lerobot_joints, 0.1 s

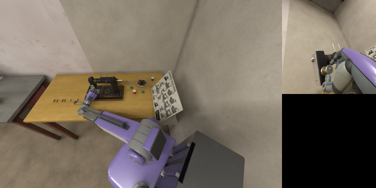R joints -5 62 204 -112 -91 168, 743 -147 948, 66 -74 -10, -48 -53 70, 11, tips 14 25 105, 17 70 105, 7 33 78, -8 28 70, -17 30 61. Torso joints 696. Base. Head -55 52. Camera 0 110 1669, 35 -50 -79, -82 -58 0
{"j1.pos": -5.0, "j2.pos": 62.4, "j3.pos": 203.8, "j4.pos": -112.2, "j5.pos": -90.9, "j6.pos": 168.0, "grip.pos": 12, "thumb_x.pos": 14.0, "thumb_y.pos": 25.1, "thumb_z.pos": 105.0, "index_x.pos": 17.4, "index_y.pos": 70.5, "index_z.pos": 105.0, "middle_x.pos": 6.9, "middle_y.pos": 32.7, "middle_z.pos": 77.7, "ring_x.pos": -8.1, "ring_y.pos": 28.2, "ring_z.pos": 70.4, "little_x.pos": -17.3, "little_y.pos": 30.1, "little_z.pos": 61.1, "t1.pos": 696.5, "forward.pos": 0.0, "left.pos": 0.0, "turn_left.pos": 0.0, "pan.pos": -54.9, "tilt.pos": 52.1}

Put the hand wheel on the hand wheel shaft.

{"j1.pos": -5.2, "j2.pos": 62.4, "j3.pos": 202.5, "j4.pos": -112.1, "j5.pos": -91.0, "j6.pos": 167.9, "grip.pos": 14, "thumb_x.pos": 16.3, "thumb_y.pos": 25.1, "thumb_z.pos": 104.0, "index_x.pos": 17.4, "index_y.pos": 70.2, "index_z.pos": 105.0, "middle_x.pos": 5.9, "middle_y.pos": 35.7, "middle_z.pos": 85.6, "ring_x.pos": -8.2, "ring_y.pos": 31.1, "ring_z.pos": 76.5, "little_x.pos": -17.3, "little_y.pos": 31.6, "little_z.pos": 69.0, "t1.pos": 696.5, "forward.pos": -0.2, "left.pos": 0.0, "turn_left.pos": 0.0, "pan.pos": -54.9, "tilt.pos": 52.1}
